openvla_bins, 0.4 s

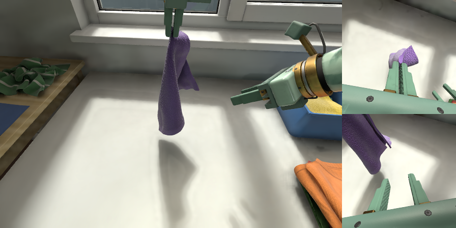R 168 -41 392, -51 14 85, 75 -41 52, 36. L 3 -171 335, -6 34 94, 100 3 6, 4. Base. Head 6 46. Camera 461, 0 -70 -72

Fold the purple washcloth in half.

108 107 148 155 99 124 84 132 126 135 127 116 116 14 128 128 128 128 128
